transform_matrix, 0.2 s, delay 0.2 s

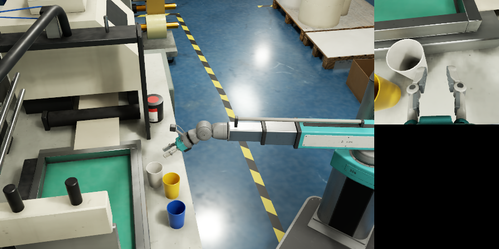R 556 -713 994, 57 -62 -55, -74 -67 -1, 28. Camera 1464 65 2117, -63 -46 -63, -59 81 0
matrix: 0.360 -0.742 0.566 0.556 -0.410 -0.670 -0.618 -0.713 0.838 -0.009 -0.546 0.994; gripper: 0.028

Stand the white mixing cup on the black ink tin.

matrix: 0.385 -0.742 0.548 0.603 -0.438 -0.670 -0.599 -0.724 0.812 -0.009 -0.583 0.987
